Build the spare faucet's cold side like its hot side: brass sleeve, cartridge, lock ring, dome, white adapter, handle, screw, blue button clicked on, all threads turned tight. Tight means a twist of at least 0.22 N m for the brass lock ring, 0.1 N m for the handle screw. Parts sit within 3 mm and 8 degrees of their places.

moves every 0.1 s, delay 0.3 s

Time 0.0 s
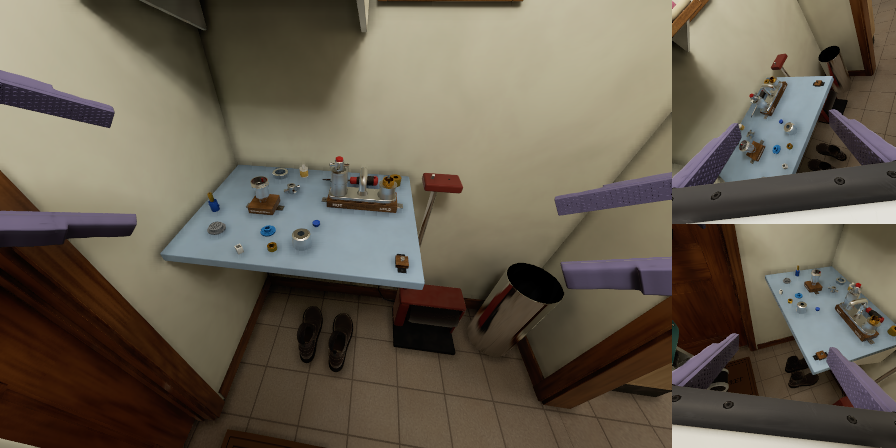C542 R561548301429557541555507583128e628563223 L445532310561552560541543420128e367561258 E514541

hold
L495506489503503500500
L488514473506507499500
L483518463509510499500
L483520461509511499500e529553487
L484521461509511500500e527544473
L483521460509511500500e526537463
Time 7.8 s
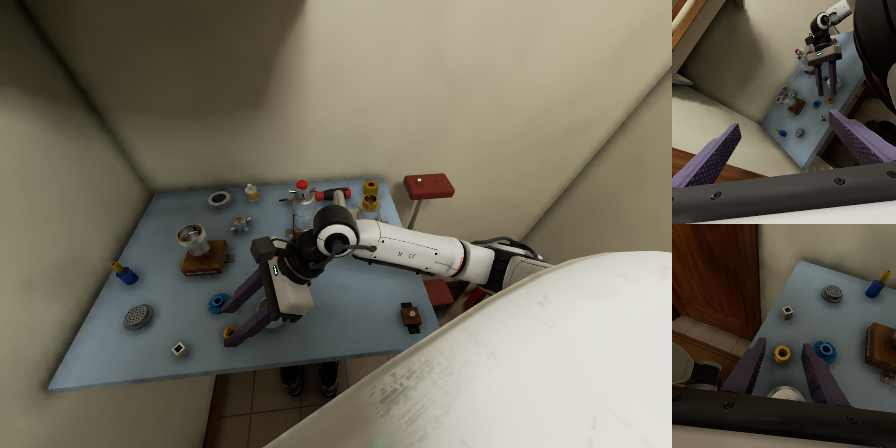C548 R451616293429566474466500594052e571592306 L414543224518538591570560461128e408592162 E470548

R498510499
R500506500
hold
hold
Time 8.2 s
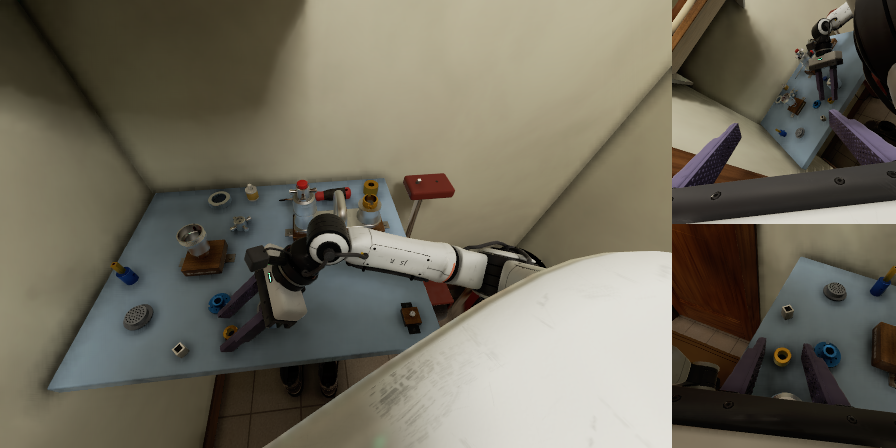C548 R449620292429566474465500594042e569594305 L414543224518538591570560461128e408592162 E470548

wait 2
R501490501
R503478502499502500500
R511469506498504501500e507494505
R521466510498505501500e518490505
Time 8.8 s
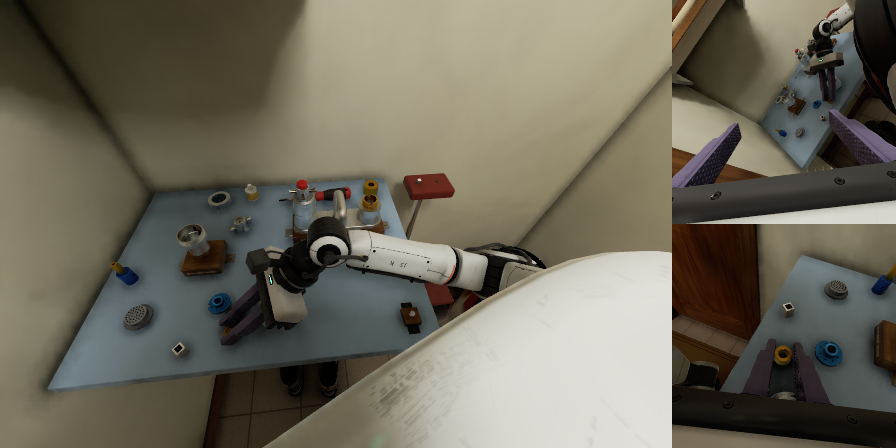C548 R449619293429566474466500594024e569594305 L414543224518538591570560461128e408592162 E470548

R531469514498506500500e529485504
R537475518498507500500
R541481519498507500500
R543484520499507500500
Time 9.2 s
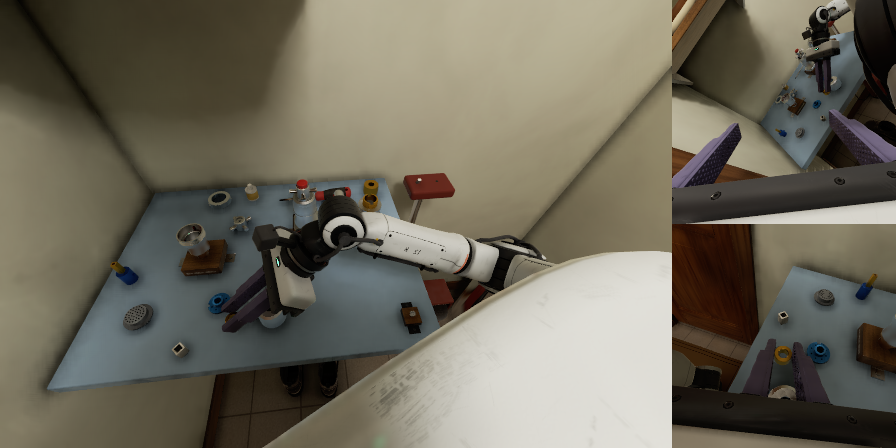C548 R456606296427565477472502596024e577589307 L414543224518538591570560461128e408592162 E470548

R543487521499507500500
R543490522499508500500
R542492524499508500500
R540494523500507500500
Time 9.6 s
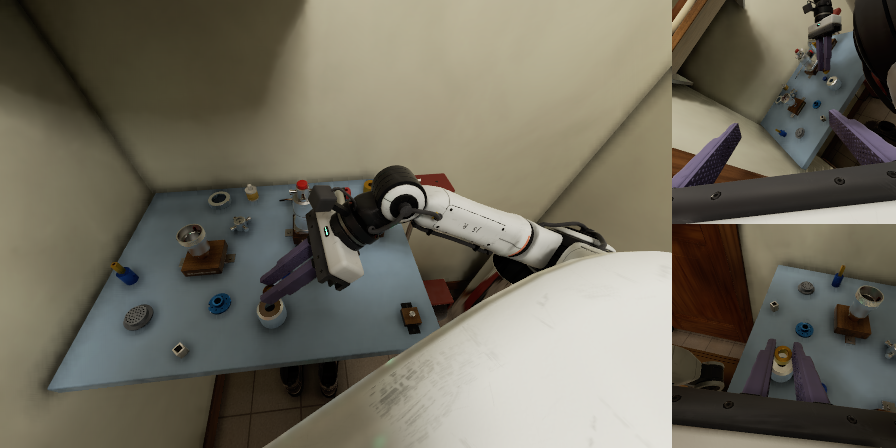C548 R477597306425564485485504599024e598577304 L414543224518538591570560461128e408592162 E470548

R532496519500506500500e531446486
R522497515500504500500e518465489
R517498513500503500500e510491487
R517498512500504500500e507511482
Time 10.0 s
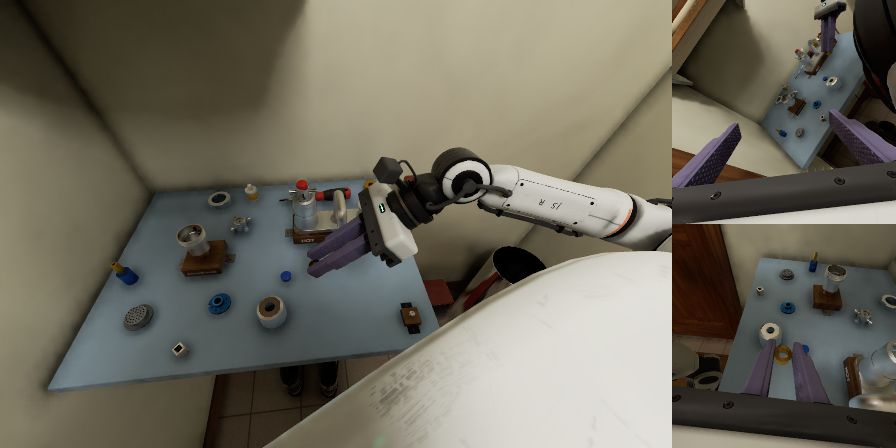C548 R493595315423564493495505600024e617554297 L414543224518538591570560461128e408592162 E470548

R521498515501505499500e506524477
R529497524501507499500e504529473
R535496532500508499500
R537497537500509499500
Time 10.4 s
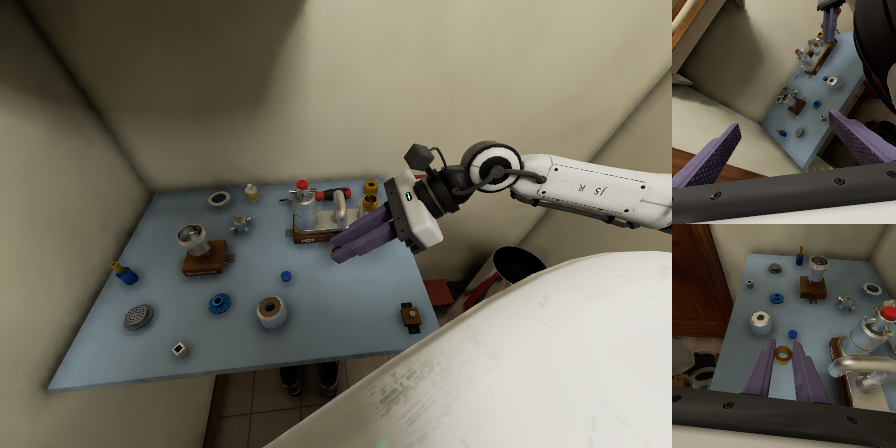C548 R502593321423564498501505600024e621557289 L414543224518538591570560461128e408592162 E470548

R535498540501510499500
R531499542501511499500
R526499543502512499500
R519500541502512499500
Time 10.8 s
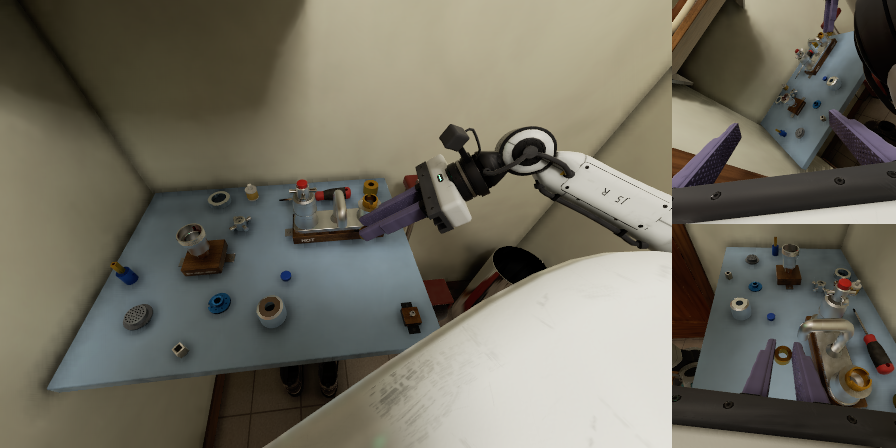C548 R517592334424565507513505599024e621565279 L414543224518538591570560461128e407592162 E470548

R513501534502511499500e501493505
R507502522502509499500
R503502511502507499500
hold
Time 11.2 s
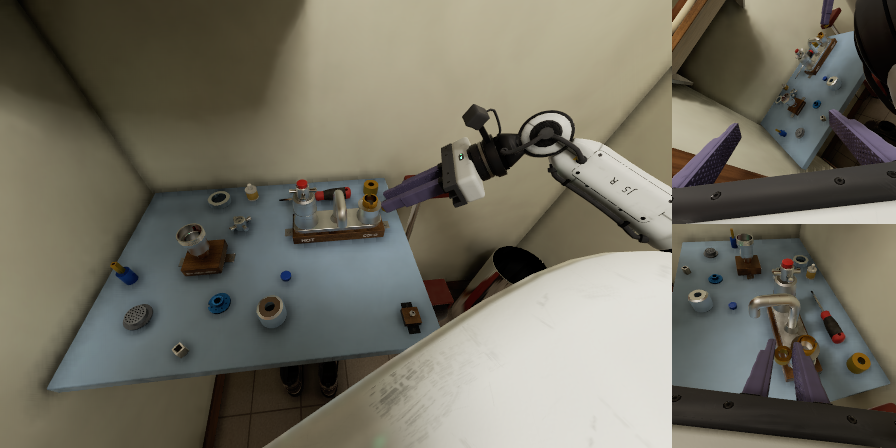C548 R527592352427565521530503595024e621564281 L414543224518538591570560461128e408592162 E470548

hold
R500500500
hold
hold
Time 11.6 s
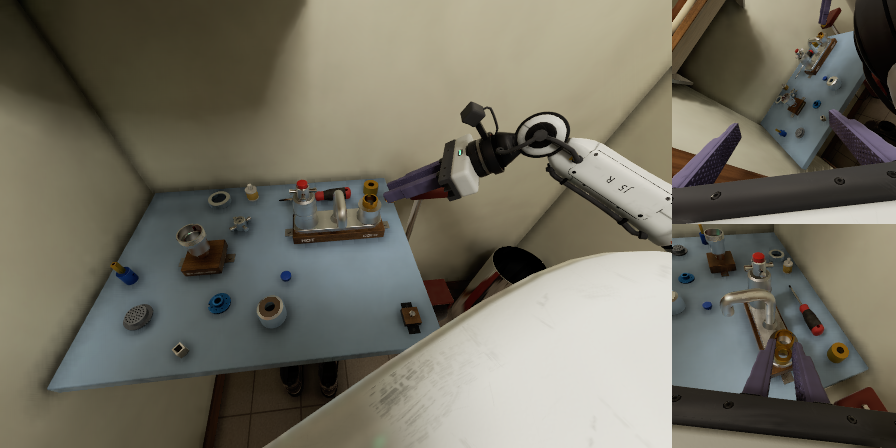C548 R529592357430566528537500593024e622564280 L414543224518538591570560461128e408592162 E470548

R500501500
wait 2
R492500503
R483500507
R480500508
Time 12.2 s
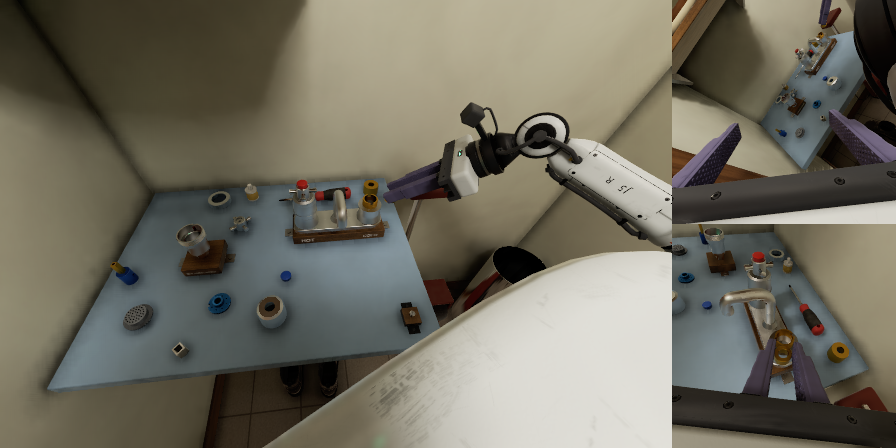C548 R529593357430566528537500593024e622564280 L414543224518538591570560461128e408592162 E470548

R482501507
R488503505
R493505504
R496505502
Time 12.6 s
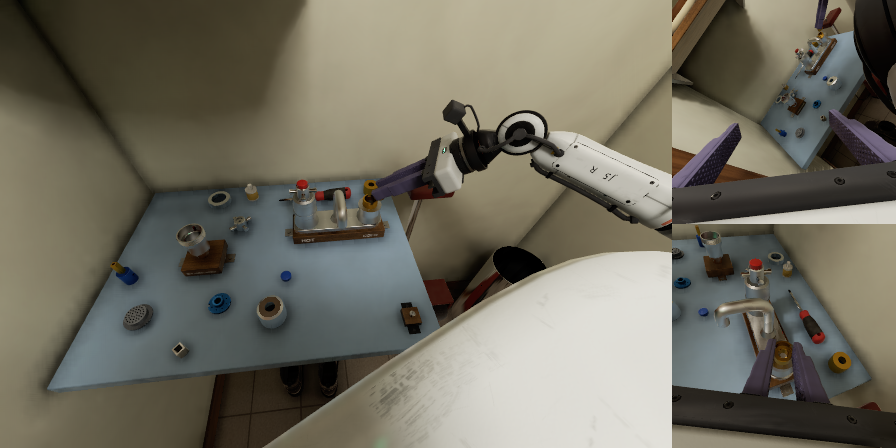C548 R521593360430566528537500593024e621557288 L414543224518538591570560461128e408592162 E470548

R499505500
R500506500
R500506500
hold
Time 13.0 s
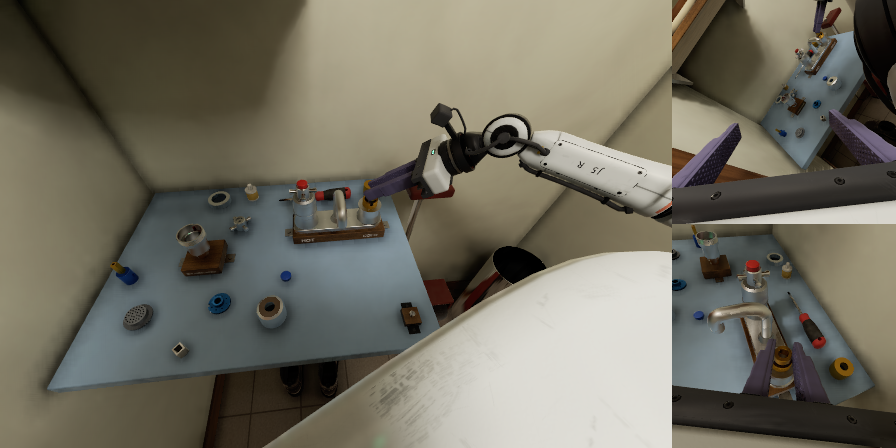C548 R519595361430566528537500593024e621554290 L414543224518538591570560461128e408592162 E470548

hold
hold
hold
hold
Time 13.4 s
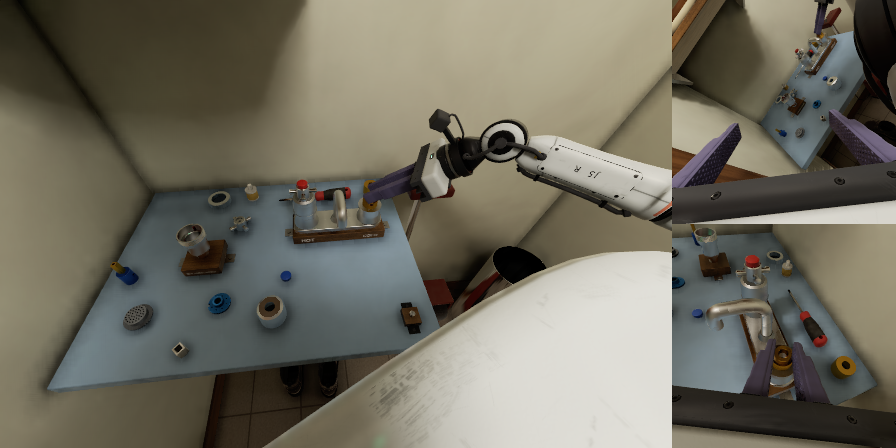C548 R519597361430565528537500593024e621555290 L414543224518538591570560461128e408592162 E470548

hold
R500499499
hold
hold
hold
R501500500500500500514
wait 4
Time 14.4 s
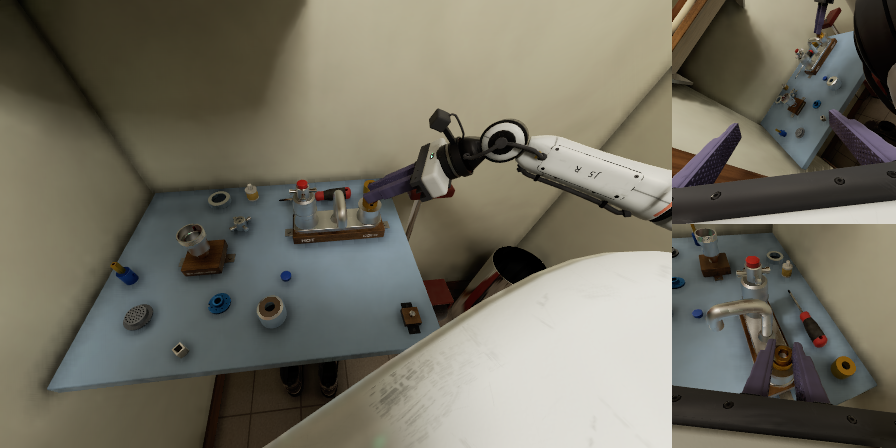C548 R519597361430565528537500593024e621555290 L414543224518538591570560461128e408592162 E470548

R500500500
hold
hold
hold
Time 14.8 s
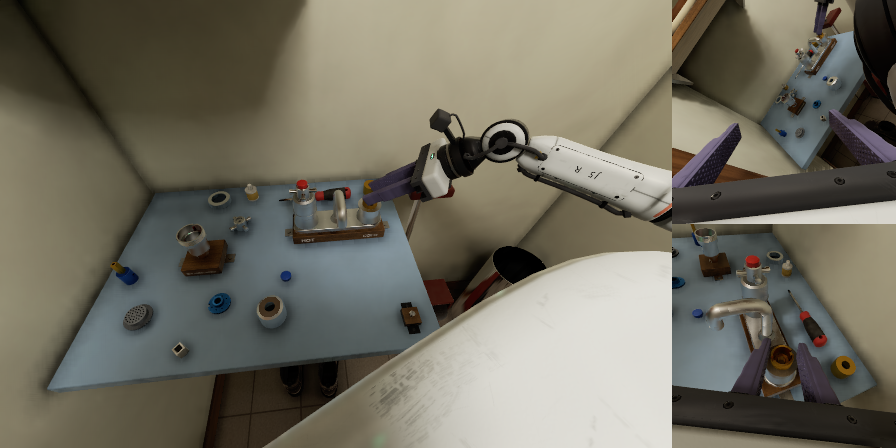C548 R519597361430565528537500593038e621555290 L414543224518538591570560461128e408592162 E470548

R498488499500499500500
R496478498
R497484499e498501503
Re495515500
Re493524498
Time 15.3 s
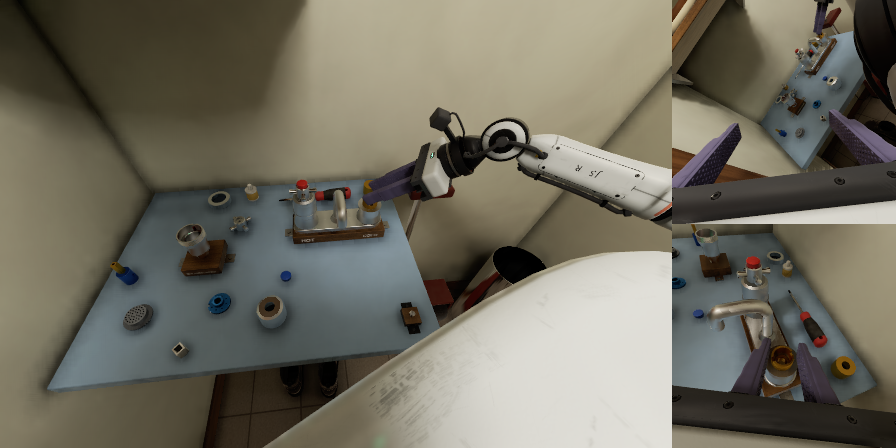C548 R518593361430565528537500593038e620553291 L414543224518538591570560461128e408592162 E470548

R500500500e491527498
Re489529498
Re487529498
R495494499500499499486e487519505
